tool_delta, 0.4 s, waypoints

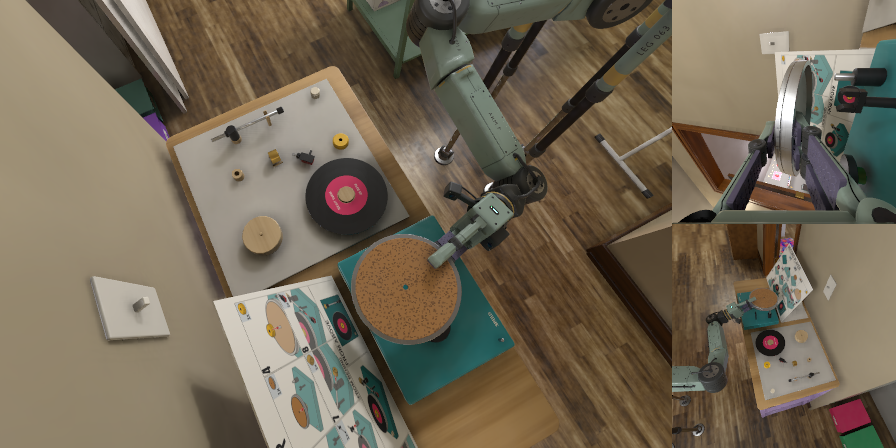R 138 527 97, -75 -26 -61, -20 97 -16, 18. Base. Camera 683, -4 96 29, 100 4 0

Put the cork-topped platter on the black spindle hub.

R427532483502499500482 B500500500
